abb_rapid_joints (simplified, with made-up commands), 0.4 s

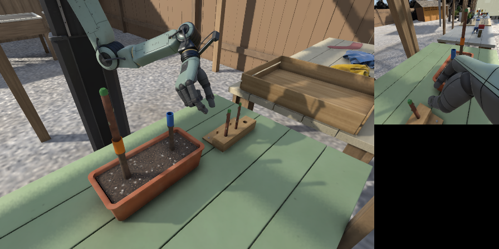R joints -46 13 100 -48 -89 113, 591 292 159, 56 28 -78, 46 -89 1, 12, tips 19 34 149, 20 78 150, 8 52 89, -13 48 79. Torso joints 761. Camera 1048 -18 495, -71 37 -60, 46 89 0
MoveAbsJ [-46.5,12.5,100.5,-47.5,-89.3,112.8], v10, fine, tool0;
g_MoveTo 11.9;
Set_thumb [19.3,34.3,148.8];
Set_index [20.4,78.2,150.2];
Set_middle [8.3,52.3,89.3];
Set_ring [-13.3,48.2,79.5];
Set_torso [761.0];

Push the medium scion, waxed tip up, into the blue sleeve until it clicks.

MoveAbsJ [-49.8,15.4,92.1,-48.4,-88.2,118.7], v150, fine, tool0;
g_MoveTo 11.7;
Set_thumb [19.2,34.5,149.0];
Set_index [20.3,78.1,150.1];
Set_middle [8.2,52.4,89.5];
Set_ring [-13.3,48.2,79.6];
